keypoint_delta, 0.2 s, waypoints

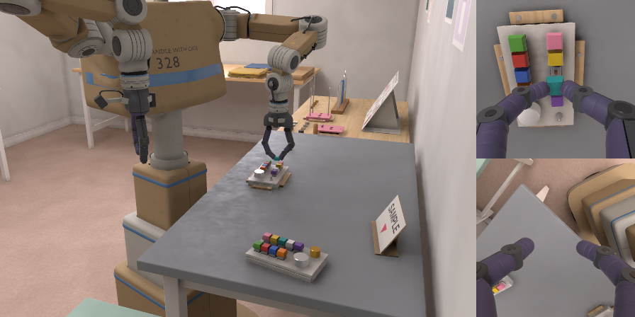R -220 316 915, 0 100 0, -38 0 93, 42, tips 0 -30 146, 0 29 146. L 124 462 1299, 0 100 0, 94 0 -35, 9, tips 0 13 145, 0 -13 145. Base. Camera 1378, 0 34 94, 100 1 0

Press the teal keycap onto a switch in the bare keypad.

R500500500498500504502500496t500500500i500500500 L500500500491500504508500497t500473485i500538476 B500500500
